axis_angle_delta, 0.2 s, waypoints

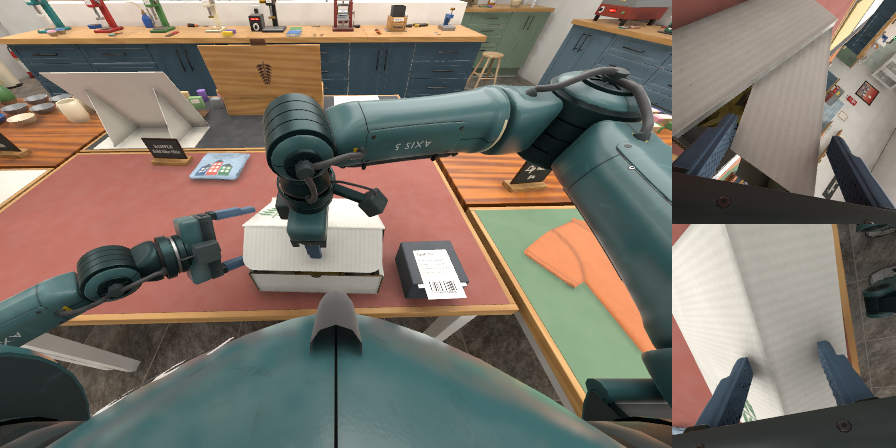R 356 34 191, 23 -1 -97, -97 3 -23, 62. L 395 173 144, 63 -69 -36, 54 6 84, 85. Base. Head 0 49. Camera 107 0 501, 66 0 -75, 0 -100 0

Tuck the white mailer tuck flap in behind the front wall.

right position: 0.0 0.0 0.0; gripper: 6.2
left position: 0.5 2.3 0.5; rotation: 0.00 0.95 0.32 1.6
base: 0.0 0.0 0.0
